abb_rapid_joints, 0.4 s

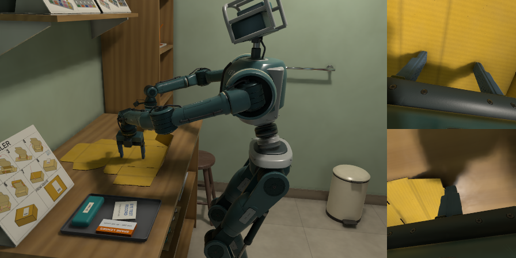R joints 72 44 -86 75 82 -76 29, 539 -281 31, 1 6 -100, 4 -100 -6, 0. L joints 73 16 -90 64 88 -67 -43, 544 31 17, 0 -26 -97, -100 0 0, 90. Torso joints 395. Base. Camera 111 1383 649, 11 -94 -34, -99 -12 2
T_ROB_R: MoveAbsJ [72.3,43.9,-85.8,74.7,82.5,-76.5,28.7], vmax, fine, tool0;
T_ROB_R: g_MoveTo 0.0;
T_ROB_L: MoveAbsJ [73.1,15.9,-90.4,64.2,87.8,-67.4,-43.4], vmax, fine, tool0;
T_ROB_L: g_MoveTo 89.6;
Set_torso [394.7];
Set_base [0.0,0.0,0.0];

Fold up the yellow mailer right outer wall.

T_ROB_R: MoveAbsJ [71.4,45.6,-79.0,76.1,94.9,-75.7,24.4], vmax, fine, tool0;
T_ROB_L: MoveAbsJ [72.2,15.5,-90.7,63.4,87.6,-66.5,-44.0], vmax, fine, tool0;
T_ROB_L: g_MoveTo 90.0;
Set_base [0.0,0.1,0.0];
